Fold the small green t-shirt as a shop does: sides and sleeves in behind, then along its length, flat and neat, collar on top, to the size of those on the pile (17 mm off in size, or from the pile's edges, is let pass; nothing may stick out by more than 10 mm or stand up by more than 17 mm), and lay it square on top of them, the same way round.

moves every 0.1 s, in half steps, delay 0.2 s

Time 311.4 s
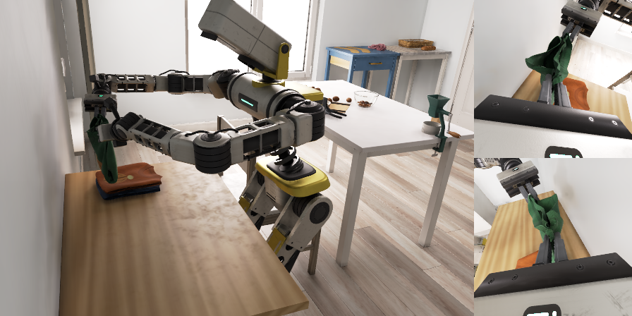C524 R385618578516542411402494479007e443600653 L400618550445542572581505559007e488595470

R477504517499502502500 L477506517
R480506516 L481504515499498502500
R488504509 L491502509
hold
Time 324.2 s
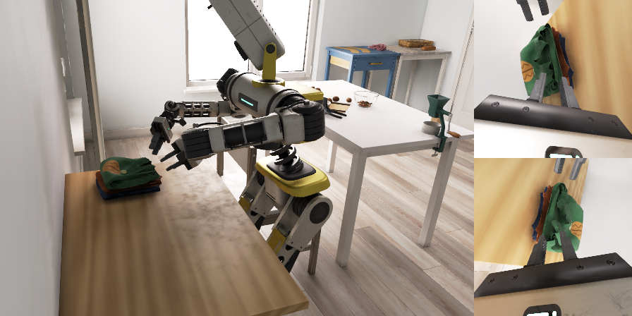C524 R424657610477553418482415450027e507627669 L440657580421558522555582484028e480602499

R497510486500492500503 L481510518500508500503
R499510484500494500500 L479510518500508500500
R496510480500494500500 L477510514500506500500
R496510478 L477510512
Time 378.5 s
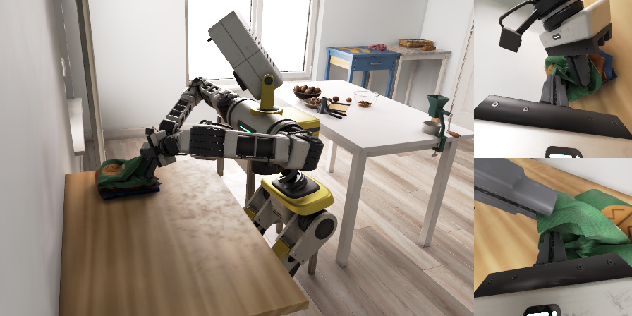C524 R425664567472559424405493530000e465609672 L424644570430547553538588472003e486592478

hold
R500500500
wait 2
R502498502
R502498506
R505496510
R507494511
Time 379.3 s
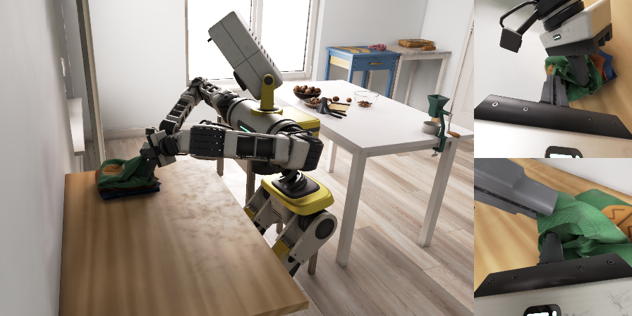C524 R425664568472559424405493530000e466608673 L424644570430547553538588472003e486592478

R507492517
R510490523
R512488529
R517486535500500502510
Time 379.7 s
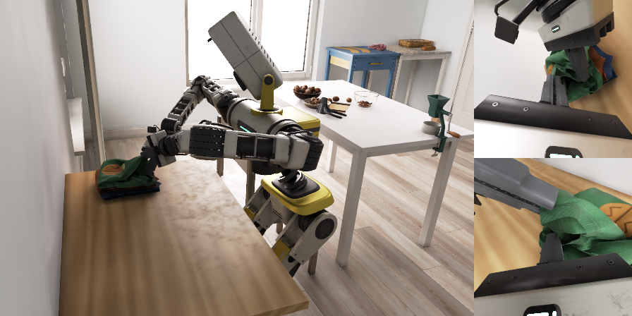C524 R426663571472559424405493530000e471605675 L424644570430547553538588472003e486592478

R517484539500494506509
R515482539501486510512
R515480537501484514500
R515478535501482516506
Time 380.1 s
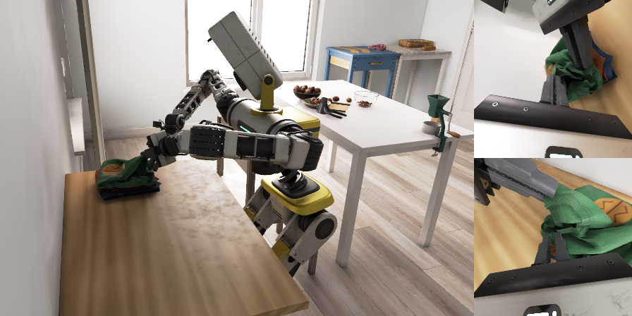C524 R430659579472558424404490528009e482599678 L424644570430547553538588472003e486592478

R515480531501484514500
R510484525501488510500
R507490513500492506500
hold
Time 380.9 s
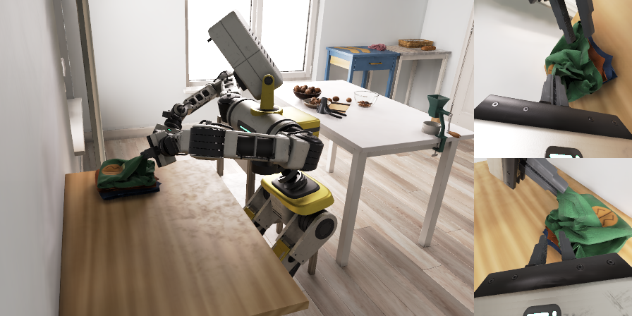C524 R434654587476556421403478514024e495602680 L424644570430547553538588472003e486592478

R488488523509494491500
R484488525511492489500
R480490526511492489500
R478492526513492489504
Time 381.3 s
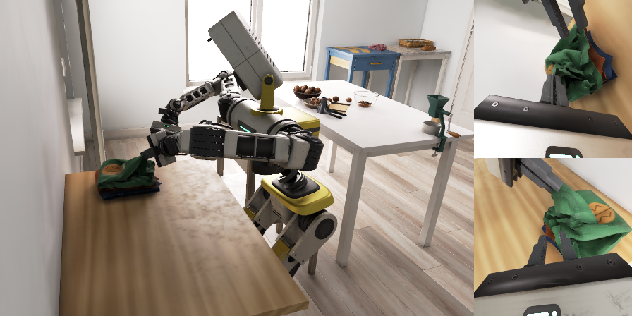C524 R431652592483562424402484508027e493602680 L424644570429547553538588472003e486592478

R476494526513490489500
R474496526513492489500
R470500525513492491500
R468502523511492493500
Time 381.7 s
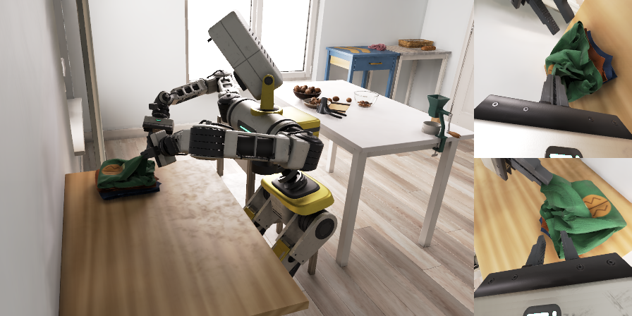C524 R426650598494571429400492501031e487602679 L424644570430547553538588472003e486592478

R467502519511494493500
R469502515511494493500
R471504512510494495500
R477504510508496495500
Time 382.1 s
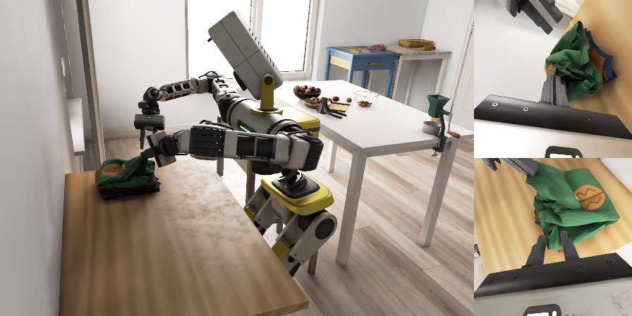C524 R419651602502577436400498495031e478604677 L424644570430547553538588472003e486592478

R486502505
hold
hold
hold
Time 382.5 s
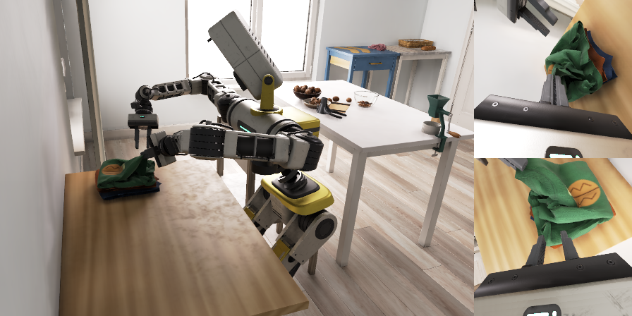C524 R415651604505579438400500493031e474605676 L424644570430547553538588472003e486592478

R506506496
R513512491500500500497
R517518487
R515522485
R513524483
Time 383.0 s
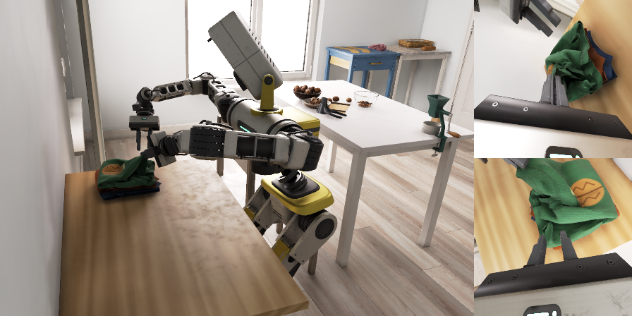C524 R418654602505579439400500493028e474604676 L424644570430547553538588472003e486592478

R512524481
R508524479
R505524482500500500497
R503522488
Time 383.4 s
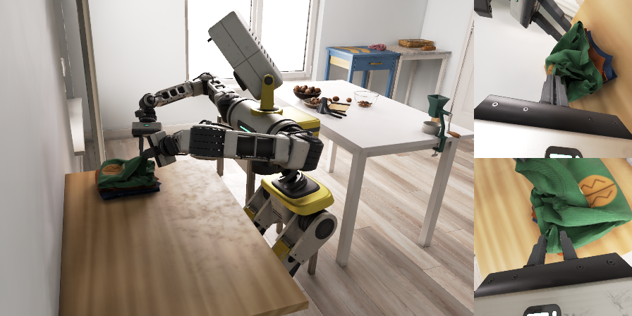C524 R420659598505579439400500493028e473605676 L424644570430547553538588472003e486592478

R502518496
R500512498
R500508500
R500506500
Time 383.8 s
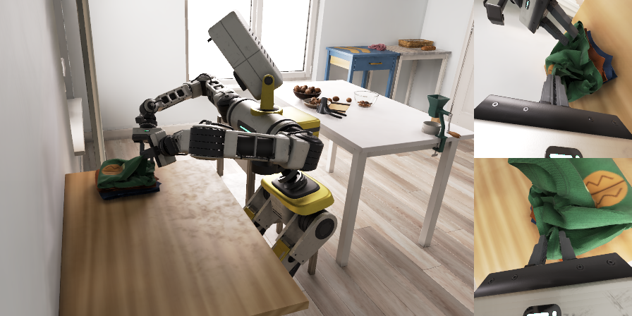C524 R421663596505579439400500493025e472605675 L424644570430547553538588472003e486592478

hold
hold
R500500500500500500492
hold
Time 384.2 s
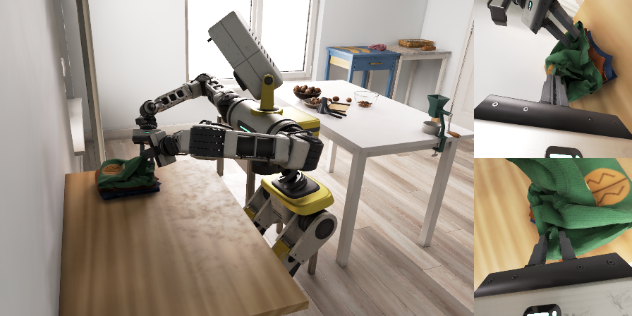C524 R421664596505579439400500493025e472605675 L424644570430547553538588472003e486592478

hold
hold
R500498500500500500493
hold
R500500500
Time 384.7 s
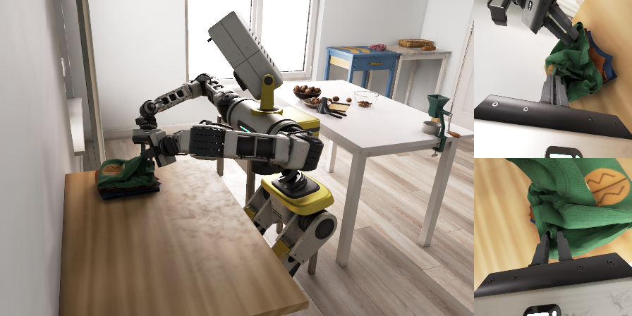C524 R421664596505579439400500493010e472605675 L424644570430547553538588472003e486592478

hold
R500500500500500500496
hold
hold
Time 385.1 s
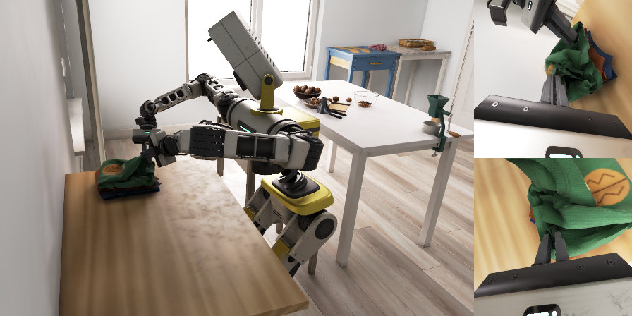C524 R421664596505579439400500493003e472605675 L424644570430547553538588472003e486592478

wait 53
R504500498
R510498497
R514496495
R515496493
R515498493e506506503
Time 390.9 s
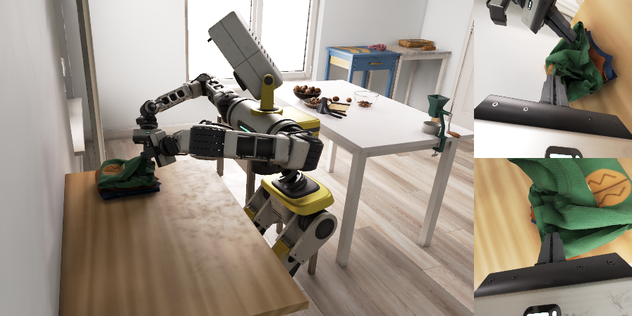C524 R422663595505579439400500493003e473605676 L424644570430547553538588472003e486592478

R515500493
R515502493
R515506493
R511506493
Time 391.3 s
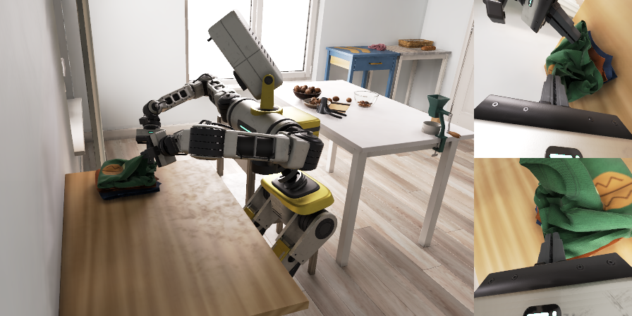C524 R425663594504579439400500493003e474605676 L424644570430547553538588472003e486592478

R509504493
R506502496
hold
hold
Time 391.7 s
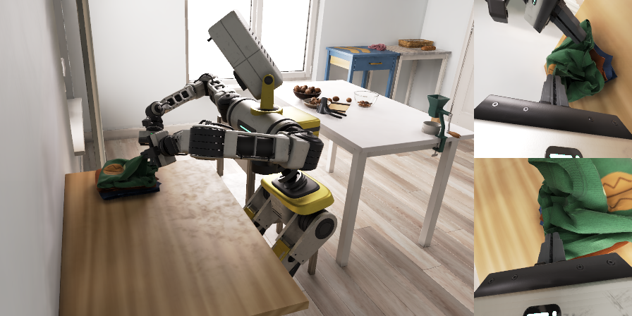C524 R428664592505579439400500493003e474605676 L424644570430547553538588472003e486592478

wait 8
R496502500
R492504501
R490504501
R488502501
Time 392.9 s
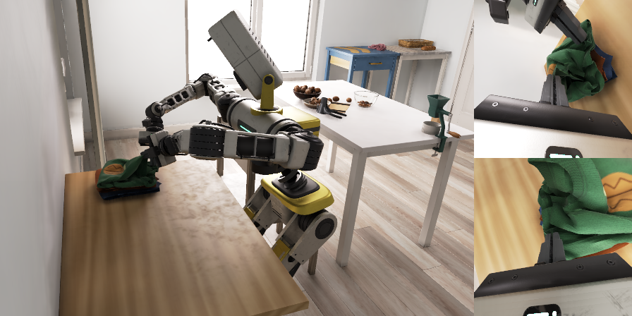C524 R427664592505579439400500493003e474605676 L424644570430547553538588472003e486592478

R486502501
R484502501
R484500501
R486500501
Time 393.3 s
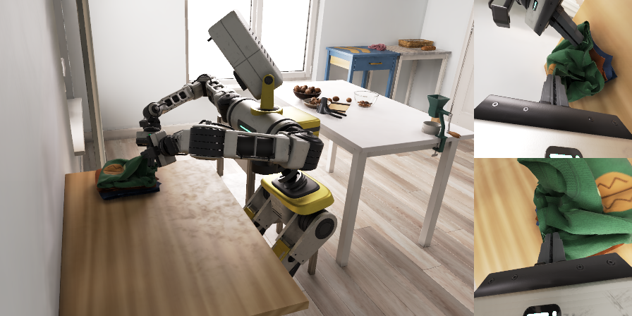C524 R424665592505579438400501493003e472606675 L424644570430547553538588472003e486592478

R488500501
R490500501
hold
R498502500
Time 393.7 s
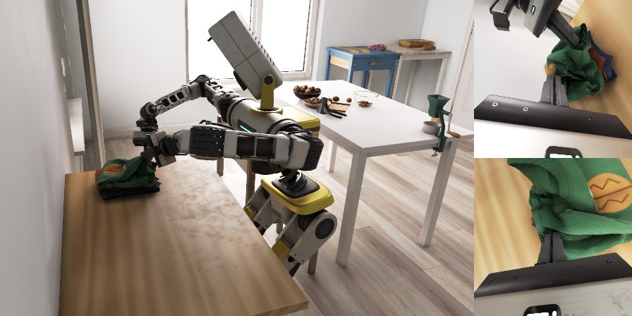C524 R421665593505579439400501493003e470606675 L424644570430547553538588472003e486592478

hold
hold
R500500500500500502507
hold
R500500500500500500500
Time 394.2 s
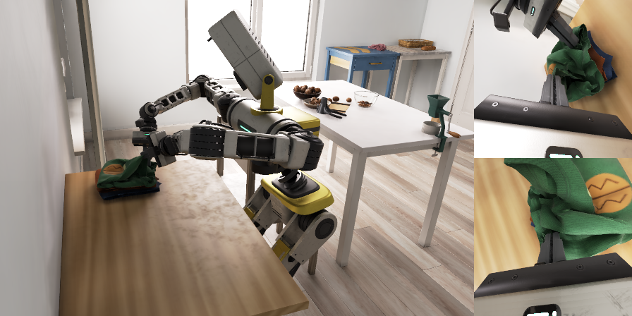C524 R421665593504579438400500493003e470606675 L424644570430547553538588472003e486592478

hold
hold
hold
R500500500500500500509
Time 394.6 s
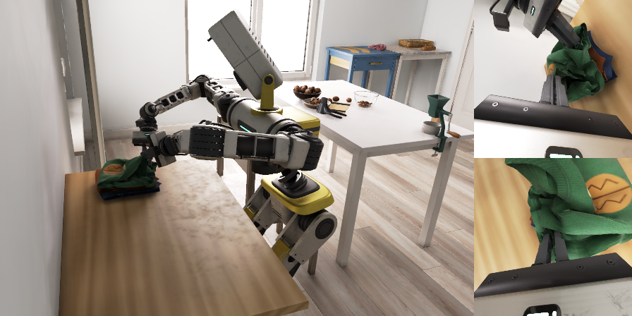C524 R421665593504579438400500493009e470606675 L424644570430547553538588472003e486592478

hold
R500498502500500500504
R500484506
R501466512500500500504
